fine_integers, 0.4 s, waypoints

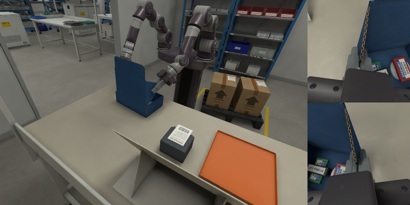R 628 -131 173, 73 31 -61, 38 -92 -2, 6. L 626 141 173, 74 -27 -61, -34 -94 -1, 6. Base. Camera 1219 582 592, -67 -49 -56, -61 79 4
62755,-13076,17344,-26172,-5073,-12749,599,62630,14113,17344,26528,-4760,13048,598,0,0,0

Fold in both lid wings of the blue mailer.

62470,-11607,17320,-27889,-1036,-13605,36,62269,12309,17342,27922,-714,13806,0,-21,-20,2
